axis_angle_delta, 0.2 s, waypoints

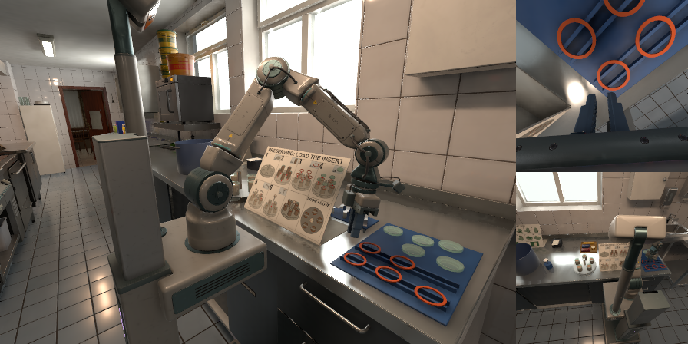R 349 -290 94, -10 9 -99, -62 -79 -1, 14. Base. Camera -233 -610 429, 59 76 -25, 78 -62 -3

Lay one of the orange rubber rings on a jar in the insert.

position: 1.1 -6.0 -1.4; rotation: -0.59 -0.65 -0.49 6.2
base: 0.0 0.0 0.0
